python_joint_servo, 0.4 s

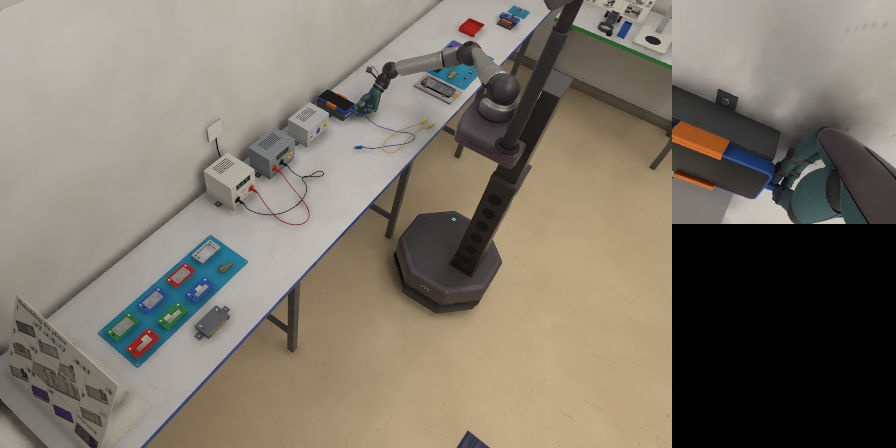R joints 46 104 68 68 139 -48 -80, 632 79 47, 23 97 -10, -12 -7 -99, 0, tips 13 39 123, 24 52 126, 6 55 125, -10 43 56, -22 41 51. Torso joints 836. Base. Camera -261 1720 1612, 30 -53 -79, -82 -57 8
arm.servo_j([0.809, 1.807, 1.191, 1.189, 2.432, -0.843, -1.395])
arm.gripper.move(0.000)
arm.move_thumb(0.013, 0.039, 0.123)
arm.move_index(0.024, 0.052, 0.126)
arm.move_middle(0.006, 0.055, 0.125)
arm.move_ring(-0.010, 0.043, 0.056)
arm.move_little(-0.022, 0.041, 0.051)
torso.move(0.836)
base.move(0.000, 0.000, 0.000)

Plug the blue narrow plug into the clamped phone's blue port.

arm.servo_j([0.784, 1.803, 1.209, 1.148, 2.441, -0.862, -1.395])
arm.move_thumb(0.024, 0.088, 0.087)
arm.move_index(0.016, 0.024, 0.108)
arm.move_middle(0.005, 0.030, 0.107)
arm.move_ring(-0.011, 0.043, 0.056)
arm.move_little(-0.021, 0.041, 0.051)
